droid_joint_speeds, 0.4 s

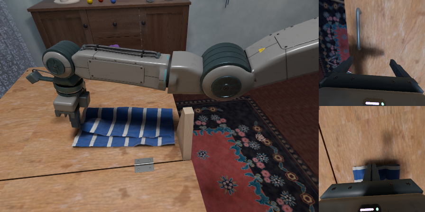R joints 59 15 35 9 -85 -9, 815 -425 885, 18 0 -98, -5 -100 -1, 2. L joints 48 0 68 0 -115 0, 725 240 929, 0 0 -100, 0 -100 0, 110. Torso joints 759. Camera 588 -12 1276, -5 -76 -64, -100 8 -2

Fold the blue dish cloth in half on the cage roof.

[-0.02, -0.10, 0.03, -0.07, -0.06, -0.04, 0.97, 0.00, 0.00, 0.00, 0.00, 0.00, 0.00, 0.00, 0.000]
